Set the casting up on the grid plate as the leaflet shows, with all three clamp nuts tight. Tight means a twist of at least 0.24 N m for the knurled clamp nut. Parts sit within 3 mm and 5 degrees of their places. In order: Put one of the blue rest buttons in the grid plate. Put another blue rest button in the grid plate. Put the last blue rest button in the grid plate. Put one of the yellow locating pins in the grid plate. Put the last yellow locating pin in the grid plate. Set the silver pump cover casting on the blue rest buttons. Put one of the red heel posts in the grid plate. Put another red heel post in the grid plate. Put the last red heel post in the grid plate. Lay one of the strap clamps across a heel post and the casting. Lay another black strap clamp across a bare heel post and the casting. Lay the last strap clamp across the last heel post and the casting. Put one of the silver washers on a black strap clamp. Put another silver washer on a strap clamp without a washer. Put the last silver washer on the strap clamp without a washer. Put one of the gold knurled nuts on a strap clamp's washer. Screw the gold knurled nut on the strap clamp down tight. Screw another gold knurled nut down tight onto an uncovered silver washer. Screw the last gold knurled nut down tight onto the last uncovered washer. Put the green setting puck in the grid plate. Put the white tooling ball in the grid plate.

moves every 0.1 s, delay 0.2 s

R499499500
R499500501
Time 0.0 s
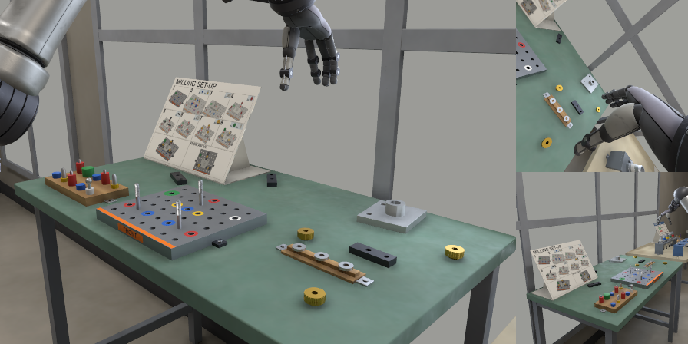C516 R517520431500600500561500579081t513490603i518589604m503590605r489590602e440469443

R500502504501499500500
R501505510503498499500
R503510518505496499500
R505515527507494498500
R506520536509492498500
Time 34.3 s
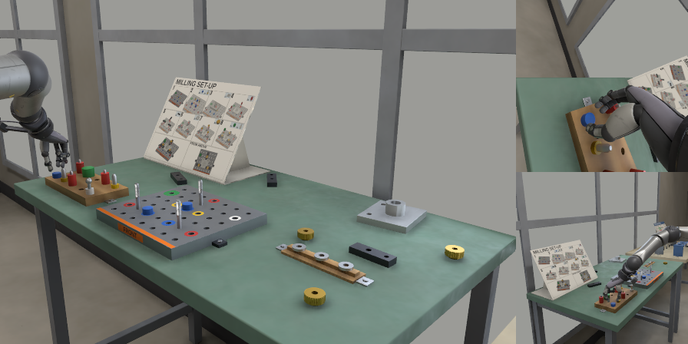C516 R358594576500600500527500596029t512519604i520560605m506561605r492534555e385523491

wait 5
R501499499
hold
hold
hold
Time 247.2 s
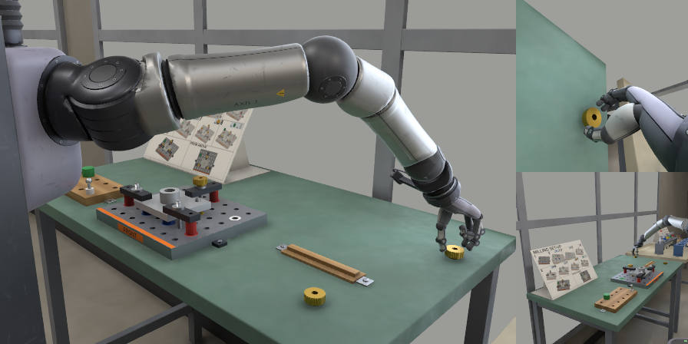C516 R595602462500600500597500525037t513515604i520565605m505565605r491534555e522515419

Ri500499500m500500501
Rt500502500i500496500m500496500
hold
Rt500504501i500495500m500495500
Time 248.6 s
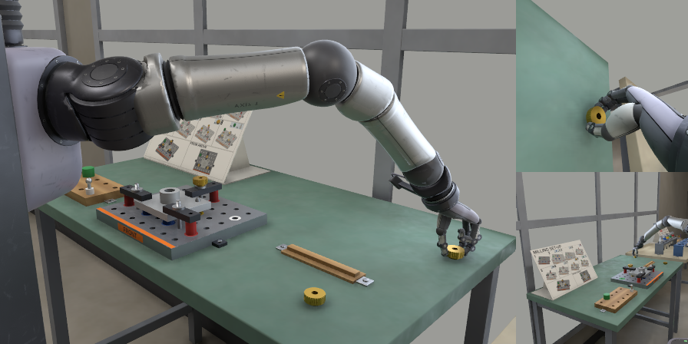C516 R595603462500600500597500525026t513520604i520559605m505559605r491534553e522516419

Rr500500498
hold
Rr500501498
hold
hold
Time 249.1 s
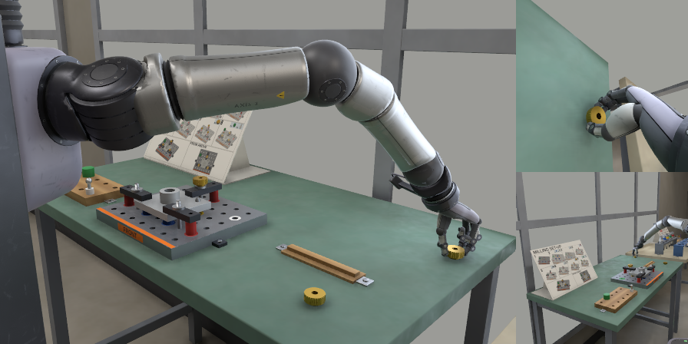C516 R595603462500600500597500525026t513520604i520558605m505559605r491535549e522516419

R498498500t501512497r500501498
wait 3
R498484500e499489498
R496468500e498479489
R490448501500499500500e495464481
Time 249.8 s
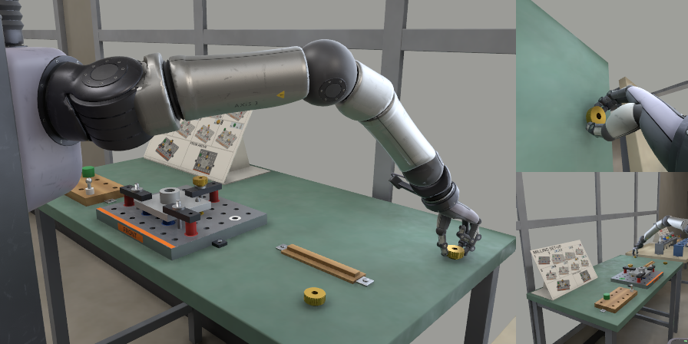C516 R595603462500600500597500525026t513520604i520558605m505559605r491536547e522515419

R480437502500498500500e490452478
R466436503500496500500
R452443504499494500500e474435490
R439457504499493500500e463430510
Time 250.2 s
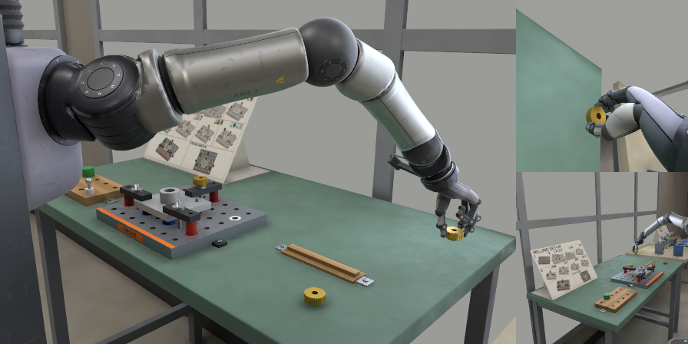C516 R592588463500600501596500527026t513520604i520558605m505559605r491536547e520502414

R430470504499492500500e452431529
R425483504499491500500e450441534
R423492504499491501500e460457517
R432498504500492502500e475473498
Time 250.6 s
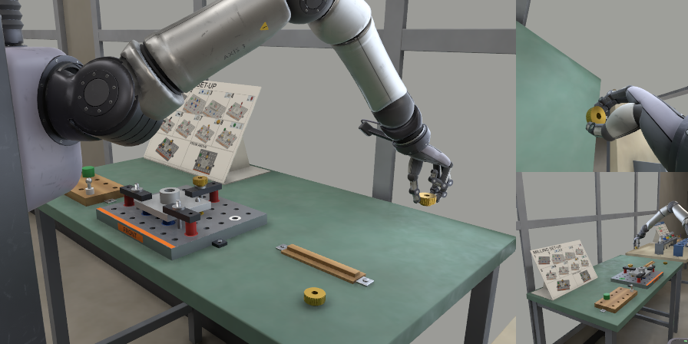C516 R574575465501600500594499535026t513520604i520558605m505559605r491536547e507481420

R445501503500494502500e486484490
R464501502e492491494
Re495495499
R491499502500499500500
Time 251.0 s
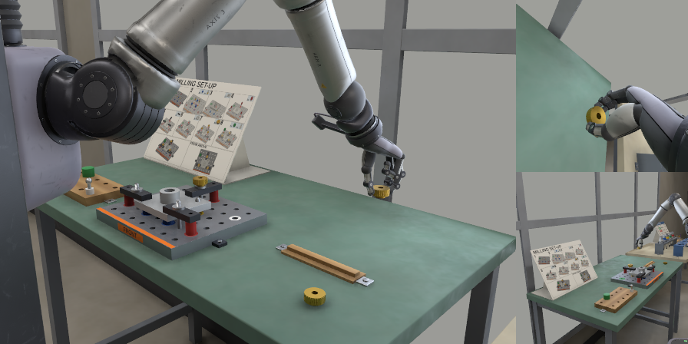C516 R555574466500600500591500542026t513520604i520558605m505559605r491536547e501474418

R496499501500499500500
hold
hold
R499499500
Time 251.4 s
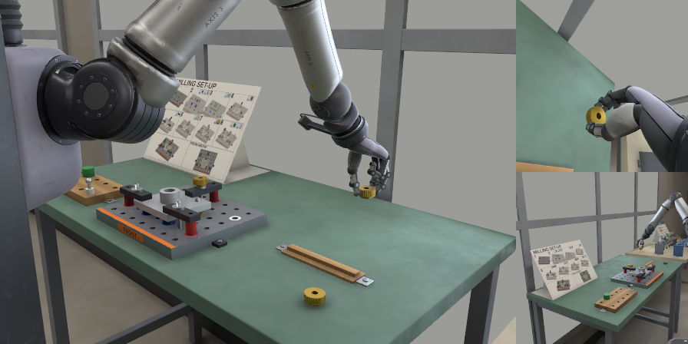C516 R551574467500600500590500543026t513520604i520558605m505559605r491536547e500473418

B500506500
B499516500
B498529500
B498540500
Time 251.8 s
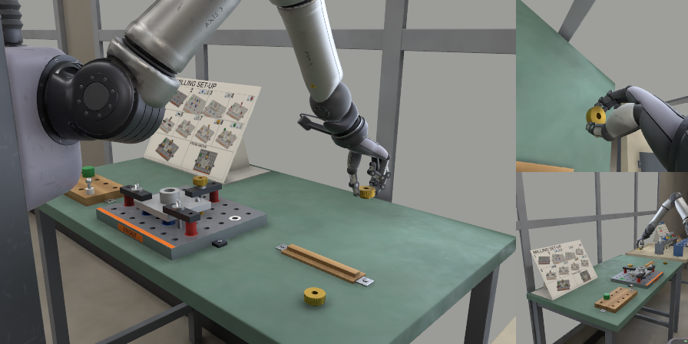C516 R551574467500600500590500543026t513520604i520558605m505559605r491536547e498473419

B498550500
B497558500
B496564500
B496568500
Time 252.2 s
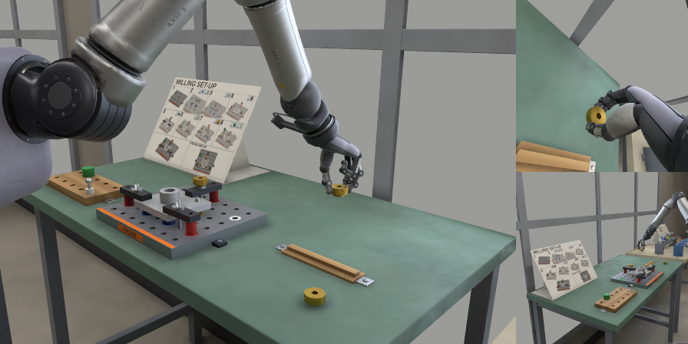C516 R533574471500600500590500544026t513520604i520558605m505559605r491536547e479473423

B496569499
B496569499
B497566500
B497562500
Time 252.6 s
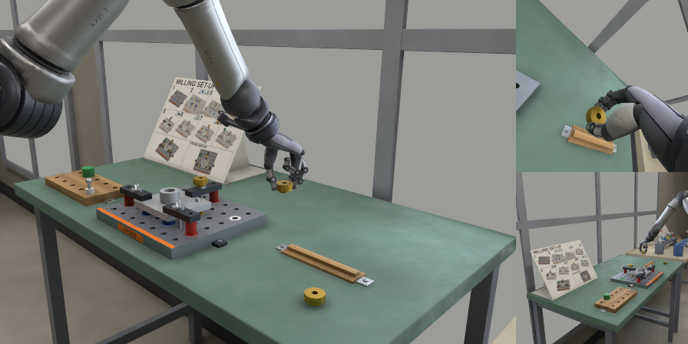C516 R506574476500600500590500543026t513520604i520558605m505559605r491536547e451473428

B497555500
B497546500
B498536500
B499524500
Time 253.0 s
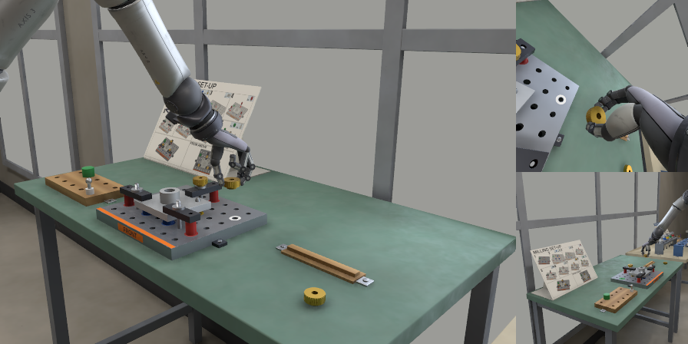C516 R482574482500600500590500543026t513520604i520558605m505559605r491536547e429473433

B500512500
hold
hold
hold
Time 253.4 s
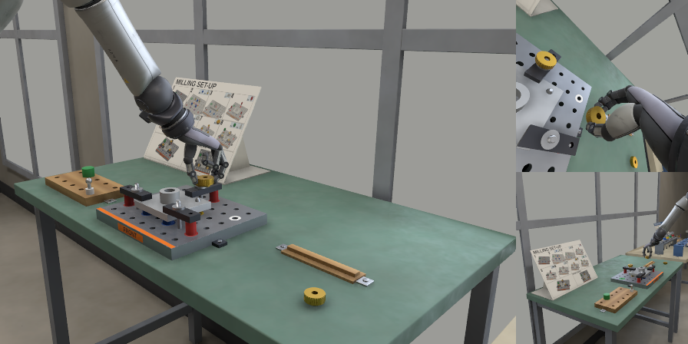C516 R473574484500600500590500543026t513520604i520558605m505559605r491536547e422473435

Ri498494499
hold
hold
hold
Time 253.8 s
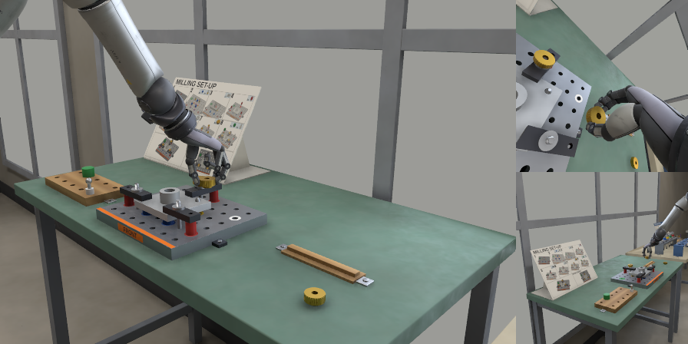C516 R474574484500600500590500543026t513520604i520558605m505559605r491536547e423473435

R489499499500499500500e498498497
R478500499500497500500e496495494
R464503498500495500500e496495490
R458508497500494500500e498497491
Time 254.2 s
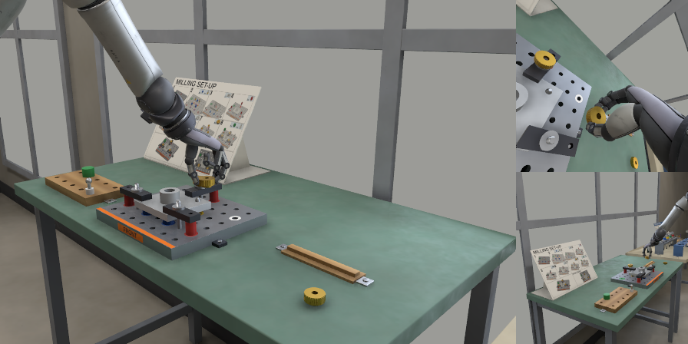C516 R473574483500600500590500544026t513520604i519558605m505559605r491536547e422473434

R464514497e503502495
R475517498500497500500e506506501
R487513500e506506503
Re504504503
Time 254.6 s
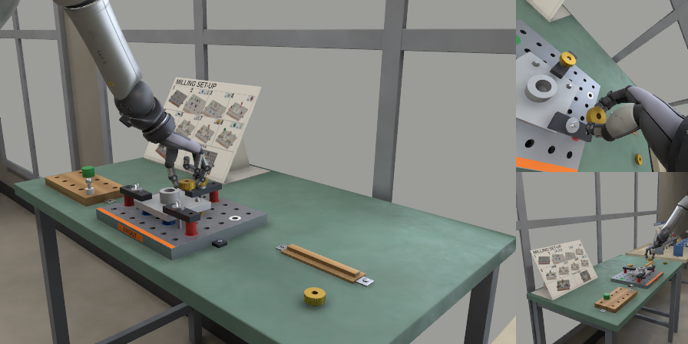C516 R462577483500600500588500548026t513520604i519558605m505559605r491536547e422472432

R497503500
hold
hold
hold
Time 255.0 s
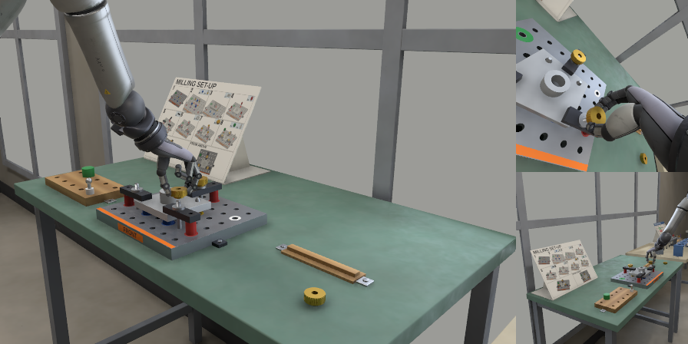C516 R460580483500600500587500549026t513520604i519558605m505559605r491536547e423473433

hold
hold
hold
R500499500
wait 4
R498501501e500501503
R497503502e500501505
R497505502e501502507
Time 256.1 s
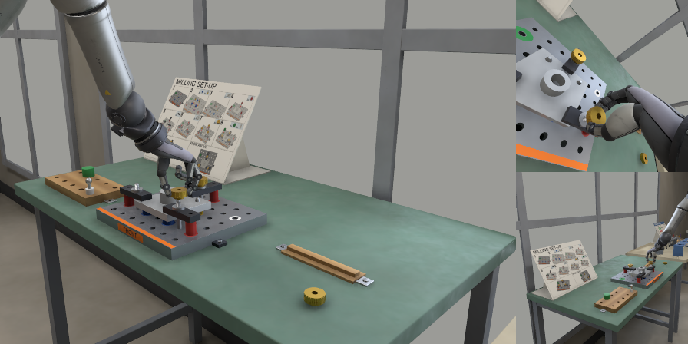C516 R460580483500600500587500549026t513520604i519558605m505559605r491536547e424474433

R497506501e502503507
R498506500e503504505
R498506500e505505502
R499505500e505505500
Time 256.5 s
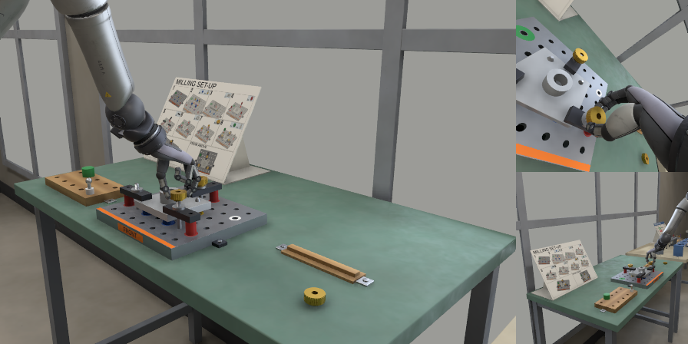C516 R459582483500600500587500549026t513520604i519558605m505559605r491536547e424474435

Re503503500
hold
hold
hold
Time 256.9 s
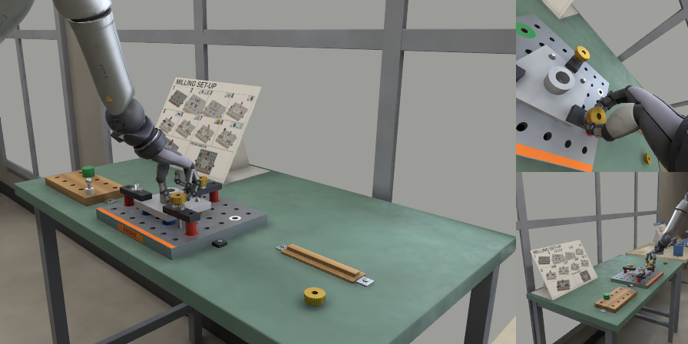C516 R459583483500600500587500549026t513520604i519558605m505559605r491536547e425475435

Rt500507499i500496499m500496499
Rt500501500i500499500m500499500
Rt500499500i500501500m500501500
Rt500498500i500503500m500503500
Rt500498500i500503500m500503500
hold
Ri500502500r500499501
Rr500499504
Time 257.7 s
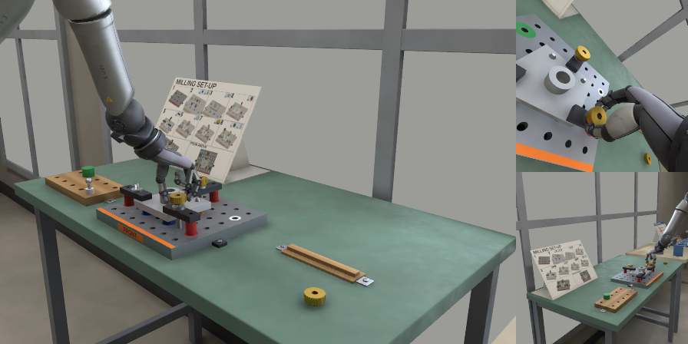C516 R459584483500600500587500549032t513517604i520561605m505562605r491536547e425476435

R499499495t500499500r500500505
R499499482r500500505e498496491
R504499477r500499504e496495492
R514499485i500499500r500499503e497497502
